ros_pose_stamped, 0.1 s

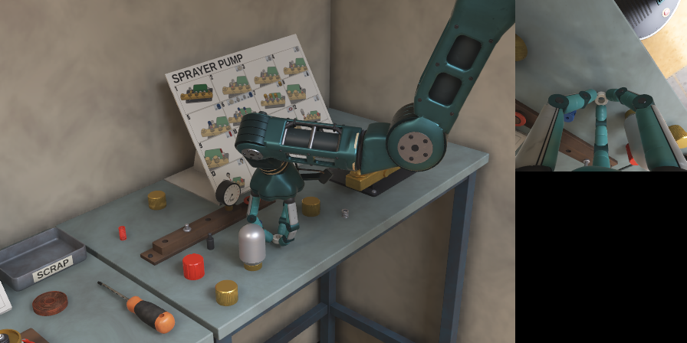R 422 127 26, 0 0 -100, -35 94 0, 18, tips 0 -17 153, 15 9 152, -15 9 152. Base. Camera -405 896 707, 68 -59 -44, -67 -74 -3
pose: {position: {x: 0.4223, y: 0.1267, z: 0.0263}, orientation: {x: -0.176, y: 0.984, z: -0.001, w: 0.001}}
gripper: {position: 0.0177}
thumb: {thumb_x: 0.0000, thumb_y: -0.0167, thumb_z: 0.1527}
index: {index_x: 0.0151, index_y: 0.0087, index_z: 0.1525}
middle: {middle_x: -0.0151, middle_y: 0.0087, middle_z: 0.1522}
base: {forward: 0.0000, left: 0.0000, turn_left: 0.000}

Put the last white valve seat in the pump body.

pose: {position: {x: 0.4293, y: 0.1055, z: 0.0462}, orientation: {x: -0.175, y: 0.985, z: -0.001, w: 0.000}}
gripper: {position: 0.0030}
thumb: {thumb_x: 0.0000, thumb_y: -0.0119, thumb_z: 0.1508}
index: {index_x: 0.0096, index_y: 0.0050, index_z: 0.1497}
middle: {middle_x: -0.0087, middle_y: 0.0050, middle_z: 0.1497}
